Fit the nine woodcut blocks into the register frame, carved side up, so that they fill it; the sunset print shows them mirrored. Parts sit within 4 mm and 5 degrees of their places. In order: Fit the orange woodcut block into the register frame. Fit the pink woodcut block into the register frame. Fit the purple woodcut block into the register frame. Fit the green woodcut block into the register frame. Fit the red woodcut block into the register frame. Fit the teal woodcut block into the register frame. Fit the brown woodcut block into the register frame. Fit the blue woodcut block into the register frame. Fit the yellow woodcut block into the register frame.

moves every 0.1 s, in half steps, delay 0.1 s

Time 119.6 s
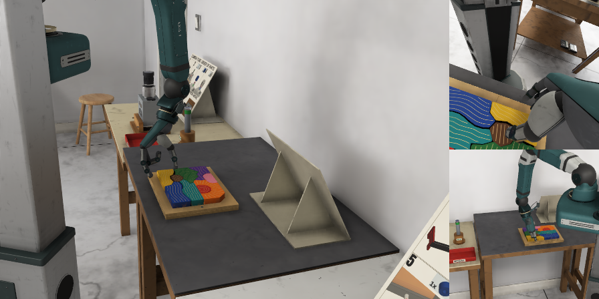C521 R460625527535590472407531483038t515510625i515584626m507543574e454484535

R485412487
R478414482500498500500
R472424476500498500500
R467444471
R467462471498498500500
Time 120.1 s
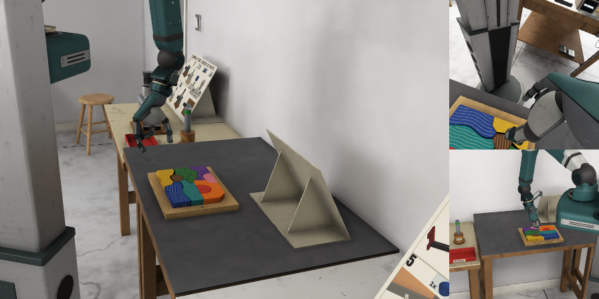C521 R455604523535590473407531482040t515509624i515584626m507543574e449464529

R470478475
R476490480
R487498487
hold
R500500500500498502500
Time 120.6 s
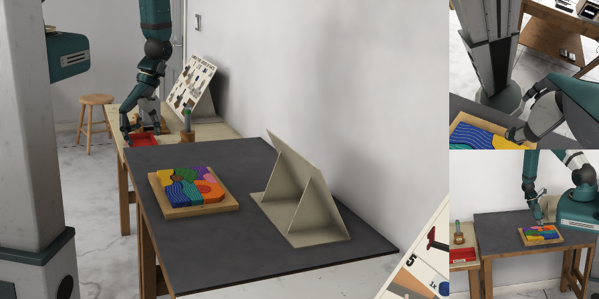C521 R449598518536589473407531481040t515509624i515584626m507543574e445457527

hold
R500500500500500500500
hold
hold
hold
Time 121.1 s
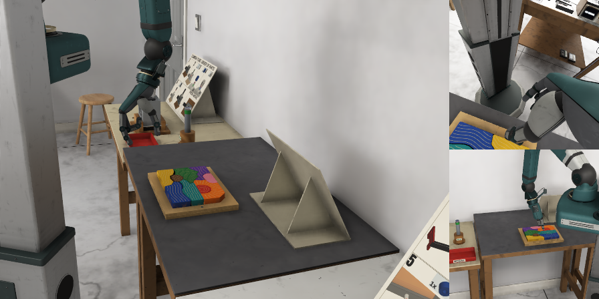C521 R449598517535590473407531480040t515509624i515584626m507543574e445457527

hold
hold
hold
hold
hold
